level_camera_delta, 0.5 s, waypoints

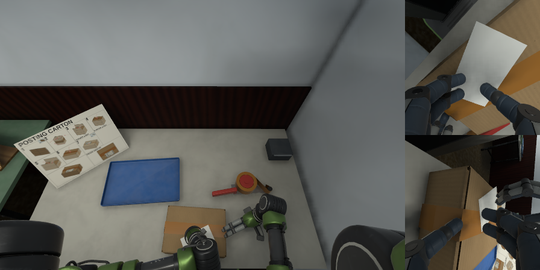R 107 892 129, -80 50 -33, -46 -87 -19, 26, tips 0 -22 145, 12 21 147, -12 21 147. L -5 877 94, 14 99 6, -67 5 74, 20, tips 0 19 145, 12 -18 147, -12 -18 146. Base. Head 0 55. Camera 1018, 0 82 57, 100 0 0

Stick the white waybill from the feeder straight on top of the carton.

R500500500500500500501t500500500i500500500m500501500 L496489498505500490501t500500500i500500499m500500500 B500500500 E500500
